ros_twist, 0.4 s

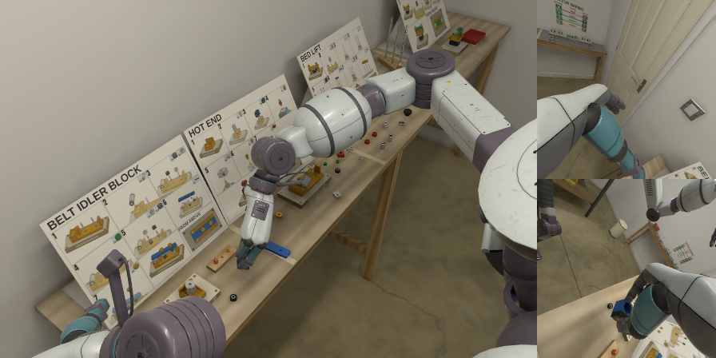R 656 -129 119, 32 10 -94, -31 95 -1, 20, tips 22 30 153, 22 86 155, 8 56 79. L 697 343 425, 66 -44 -61, -42 -89 19, 119, tips 21 13 152, 30 -130 154, 6 -130 154. Base. Camera 294 543 1017, 31 -69 -65, -91 -41 0

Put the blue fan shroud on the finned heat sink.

right_twist: {linear: {x: 0.037, y: 0.039, z: 0.080}, angular: {x: 0.00, y: 0.00, z: -0.96}}
right_gripper: {position: 0.004}
right_thumb: {thumb_x: 0.000, thumb_y: 0.000, thumb_z: 0.000}
right_index: {index_x: 0.000, index_y: 0.000, index_z: 0.000}
right_middle: {middle_x: 0.000, middle_y: 0.000, middle_z: 0.000}
left_twist: {linear: {x: 0.000, y: 0.000, z: 0.000}, angular: {x: 0.00, y: 0.00, z: 0.00}}
left_gripper: {position: 0.119}
left_thumb: {thumb_x: 0.000, thumb_y: 0.000, thumb_z: 0.000}
left_index: {index_x: 0.000, index_y: 0.000, index_z: 0.000}
left_middle: {middle_x: 0.000, middle_y: 0.000, middle_z: 0.000}
cmd_vel: {linear: {x: 0.000, y: 0.000}, angular: {z: 0.000}}
